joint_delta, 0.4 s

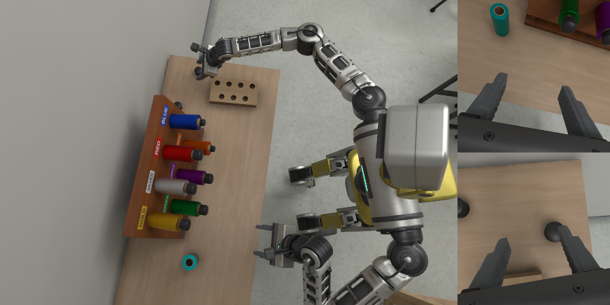R joints 66 68 -73 68 72 -52 11, 560 -545 94, 49 -16 -85, -15 -98 10, 60. L joints 64 37 -39 131 60 -111 54, 429 137 285, 57 -16 -81, -23 -97 3, 64. Torso joints 409. Base. Camera 511 85 1228, -2 -23 -97, -99 12 0

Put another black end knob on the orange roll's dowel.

R497432533298608488365500
